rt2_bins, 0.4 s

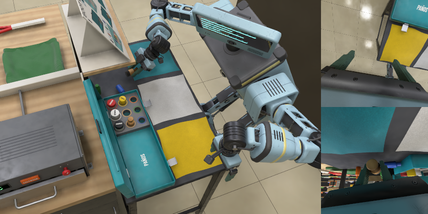R 536 -223 44, 71 0 -71, -15 98 -15, 30. L 406 439 229, 0 0 -100, 0 -100 0, 110. Base. Camera 819 783 1278, -23 -51 -83, -94 35 5

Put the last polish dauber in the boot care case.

0 128 131 132 88 132 169 203 128 128 128 128 128 128 0 128 128 128
